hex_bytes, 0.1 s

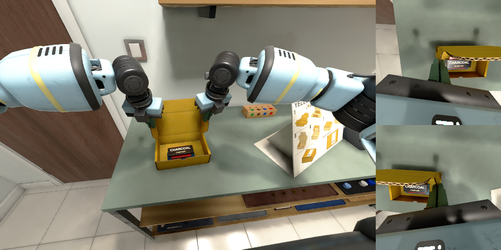R 72 312 387, -11 97 23, 90 0 43, 2. L -135 314 351, 1 97 25, 100 1 -7, 2. Base. Head -7 42. Camera 485, 0 67 74, 100 0 0

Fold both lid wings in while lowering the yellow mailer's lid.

7BD7D880D7B688C90CFEF7B88298068408A16ECFFF800800800800800
